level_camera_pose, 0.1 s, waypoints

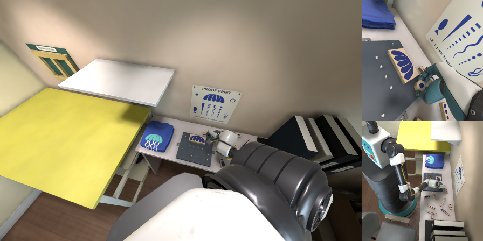R 207 758 418, -2 100 -1, -27 0 96, 22, tips 15 27 124, 25 64 126, 6 64 125, -10 43 56, -22 42 51. Base. Head -34 52. Camera 806, 0 79 62, 100 0 0
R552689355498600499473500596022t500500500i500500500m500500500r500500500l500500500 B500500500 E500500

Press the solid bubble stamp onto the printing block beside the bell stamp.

R552691354497600499473500596007t505533486i496480493m500485494r500500499l501499500 E501500
